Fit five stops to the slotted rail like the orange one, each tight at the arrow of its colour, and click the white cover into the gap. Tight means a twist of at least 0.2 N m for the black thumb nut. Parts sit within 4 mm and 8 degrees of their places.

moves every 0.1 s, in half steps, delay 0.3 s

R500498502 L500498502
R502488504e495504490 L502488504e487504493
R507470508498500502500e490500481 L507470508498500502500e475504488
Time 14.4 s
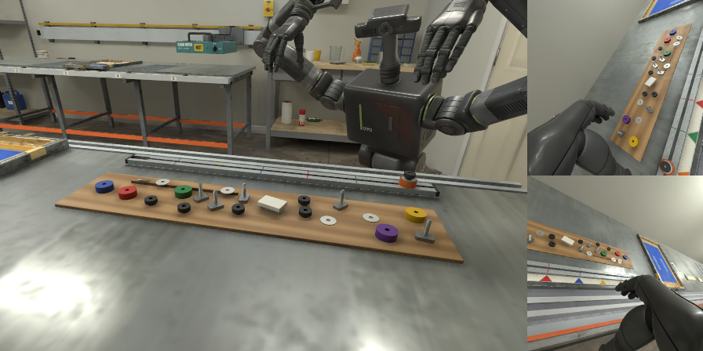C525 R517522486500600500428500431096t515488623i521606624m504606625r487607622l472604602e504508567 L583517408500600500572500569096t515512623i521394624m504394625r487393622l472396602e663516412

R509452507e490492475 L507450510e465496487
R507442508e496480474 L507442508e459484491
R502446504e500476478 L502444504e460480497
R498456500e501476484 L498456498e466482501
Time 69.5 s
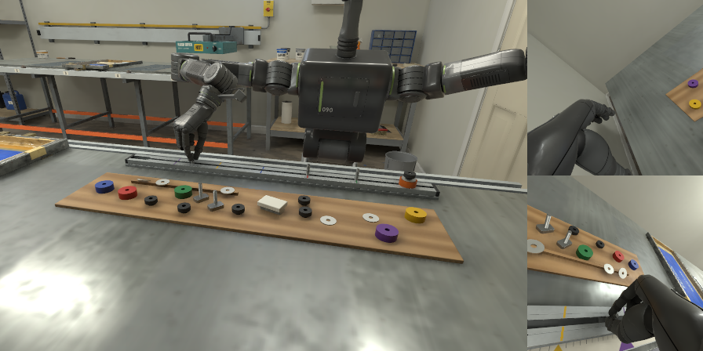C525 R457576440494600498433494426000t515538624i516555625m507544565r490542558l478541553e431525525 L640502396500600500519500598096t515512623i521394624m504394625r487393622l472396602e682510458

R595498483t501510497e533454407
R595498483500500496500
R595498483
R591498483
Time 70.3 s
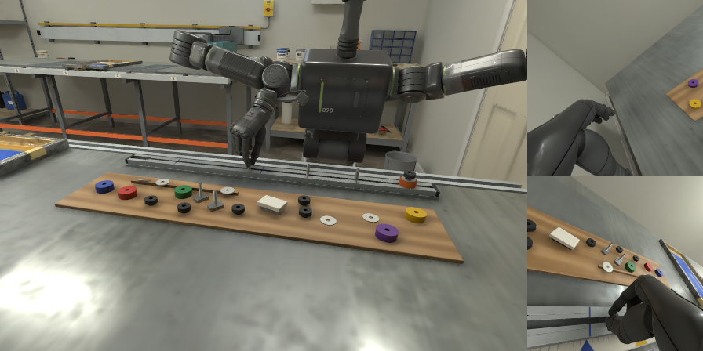C525 R496576433496600498433496426000t515538624i516554625m507545564r490543556l478542551e446511489 L640502396500600500520500598096t515512623i521394624m504394625r487393622l472396602e682510458

Rt502505499i501494498
R498498502t501503499i500495498m500500501r500499501l501500501
Rm500499503r500499502l501499502
hold
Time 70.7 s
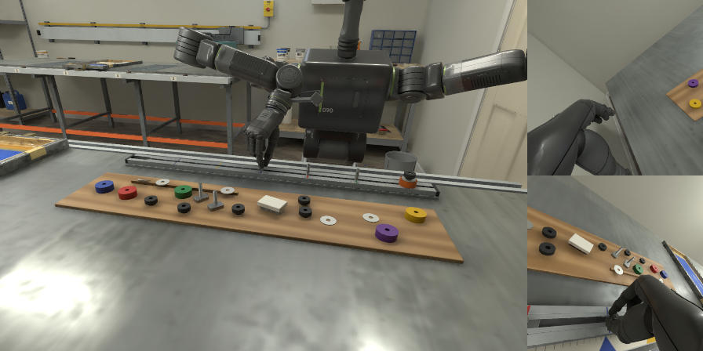C525 R500576432497600498434496425000t515538624i516555626m507545563r490543556l478542551e449510485 L640501396500600500520500598096t515512623i521394624m504394625r487393622l472396602e682510458

Rt501505499i501496499m500499503r500499502
R498498502
R496498502
hold
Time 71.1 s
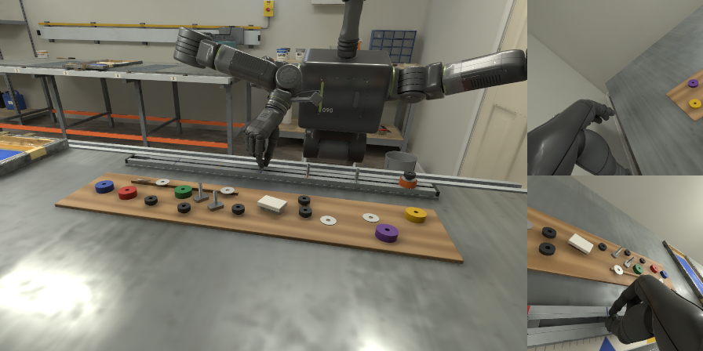C525 R500576432497600498434496425000t515537624i516555625m507544566r490542559l479541553e448510485 L640501396499600500520500598096t515512623i521394624m504394625r487393622l472396602e682510458

hold
hold
Rt500502499i500497499
R500496502t500501500i500499500
Rt500499500i500501500
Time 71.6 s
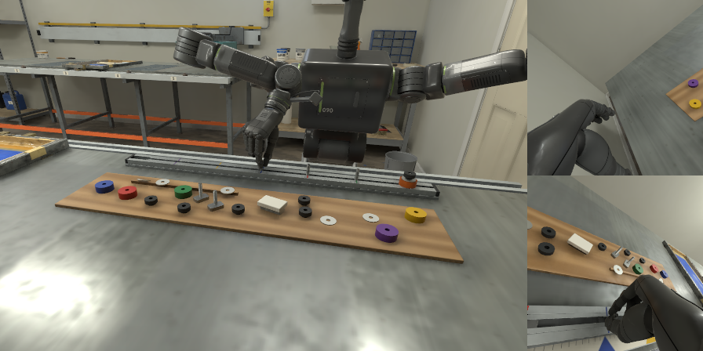C525 R500576432497600498434496425000t516537624i517555626m507544567r490541559l479541553e448510485 L640501396499600500520500598096t515512623i521394624m504394625r487393622l472396602e682510458

R498494502t500498500i500502500
R498492502t500498500i500502500
R498488502t500497500i500503500
R500472502t500493500i499508500m500500502r500500502l500500502e506480506
R498454500t500490500i499511500r500500503l500499504
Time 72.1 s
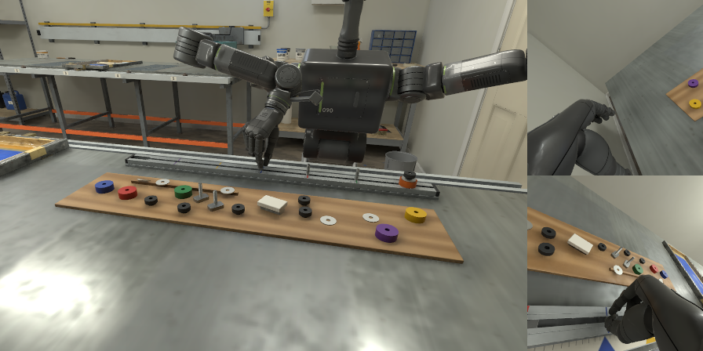C525 R500576432497600498434496425000t516535624i516557626m507544567r490541559l479541553e448510485 L640501396500600500520500598096t515512623i521394624m504394625r487393622l472396602e682510458

R485442487500496500500m500500502r500500503
R468446470502490500500m500500502r500500503l500499504
R448464448502480498500m500500502l500500502
R431486433502474498500m500500502r500500502l500500502
